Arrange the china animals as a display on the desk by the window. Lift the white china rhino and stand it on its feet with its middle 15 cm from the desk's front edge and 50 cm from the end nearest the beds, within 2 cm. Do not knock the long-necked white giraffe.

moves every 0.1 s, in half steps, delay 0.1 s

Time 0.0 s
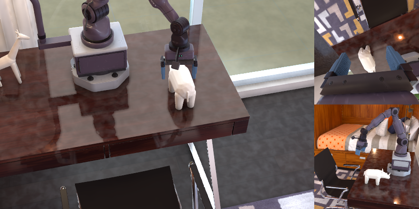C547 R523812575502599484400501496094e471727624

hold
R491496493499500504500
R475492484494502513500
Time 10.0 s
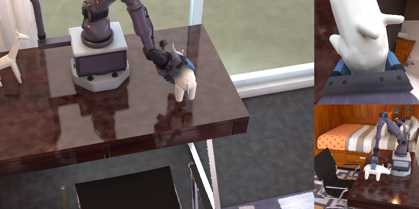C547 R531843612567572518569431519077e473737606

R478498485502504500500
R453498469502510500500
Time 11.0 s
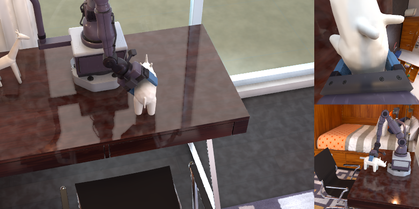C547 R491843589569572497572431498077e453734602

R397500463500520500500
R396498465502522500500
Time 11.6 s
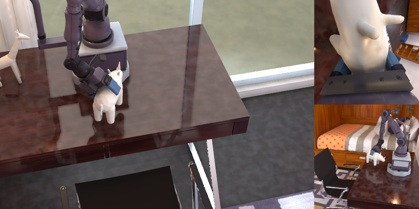C547 R457843579567572481569430481077e437735601

R394512482500520500500
R401520485502518500500
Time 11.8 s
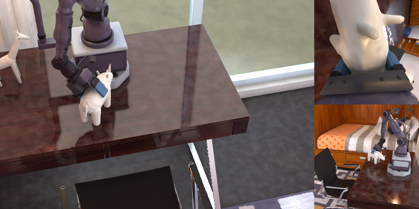C547 R445844577565572476568430476077e432737600

R424528489502514500500
R448534494500510500500
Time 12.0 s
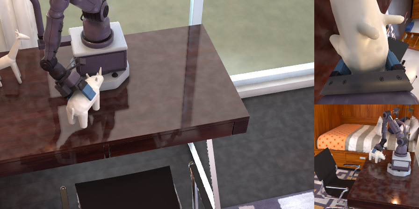C547 R437847576564572473566430472077e427741597

R475534498
R492526499
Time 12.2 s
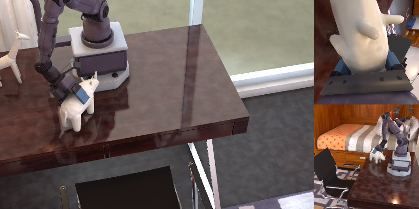C547 R434851576564572471565430471077e424744595

R500518500
R500510500
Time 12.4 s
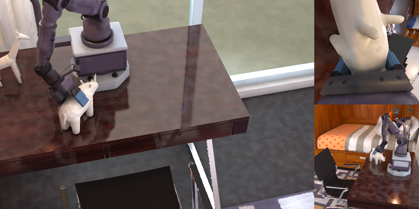C547 R434854576563572471566430471077e423746593

hold
R500500500
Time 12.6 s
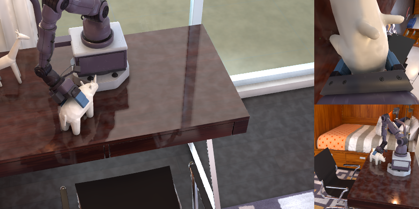C547 R434854576563572471566431471077e423747593

hold
hold
R500498500
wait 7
R500500500500500500517
hold
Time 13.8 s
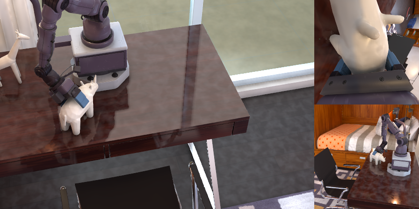C547 R434854576563572471566431471078e423747593

hold
hold
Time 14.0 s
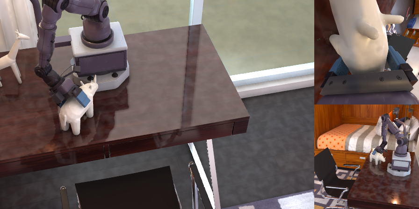C547 R434854576563572471566430471094e423747593

R496498503
R487488506
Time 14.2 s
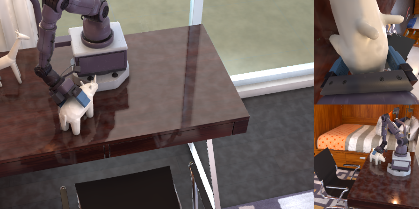C547 R433854576563572471566431471094e423746593

R477474510
R470462515
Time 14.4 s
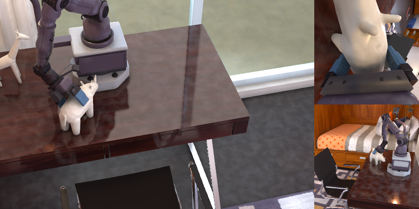C547 R431851577563572471566431471094e422744595

R466452515
R466434515
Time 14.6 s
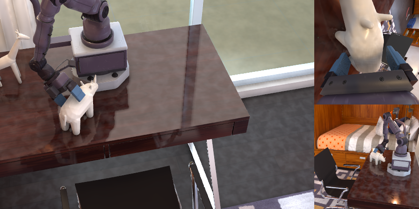C547 R427846579563572471566431471094e423741599

R472416512
R481406509
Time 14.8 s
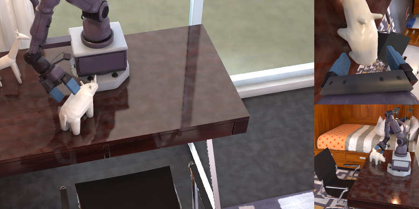C547 R424837580563572471566431471094e425735605

R491408505
R496424503
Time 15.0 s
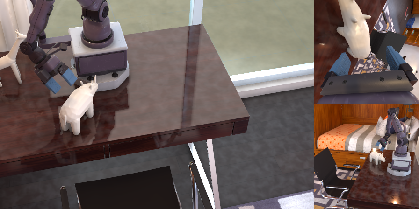C547 R423827581563572471566431470094e429729613

R500444500
R500470498
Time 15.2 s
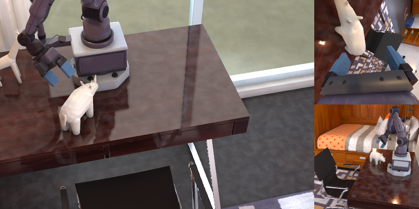C547 R422821581563572471566431470094e432726618

hold
hold
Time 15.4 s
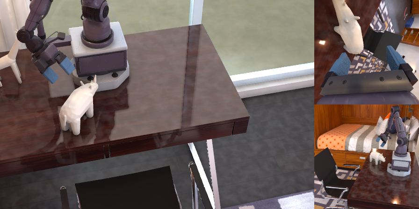C547 R422819581563572471566431471094e432726619

R502500500
hold
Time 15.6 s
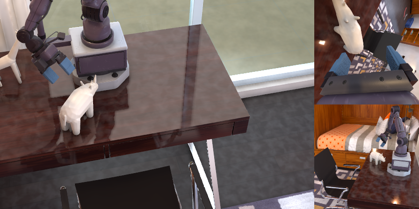C547 R422819581563572471566431471094e432726619

hold
hold
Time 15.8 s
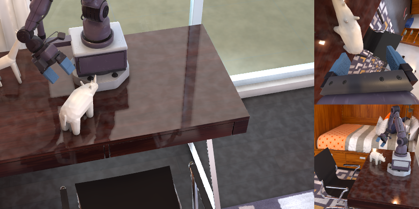C547 R423819581563572471566431471094e432726619

hold
hold
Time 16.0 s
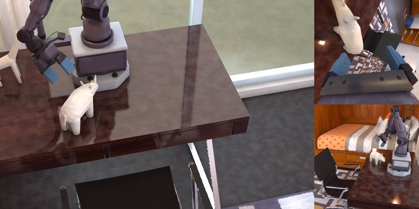C547 R423819581563572471566431471094e432726619

hold
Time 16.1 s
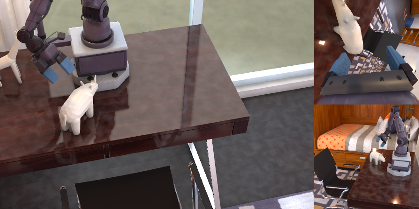C547 R423819581563572471566431471094e432726619

hold
hold
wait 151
done
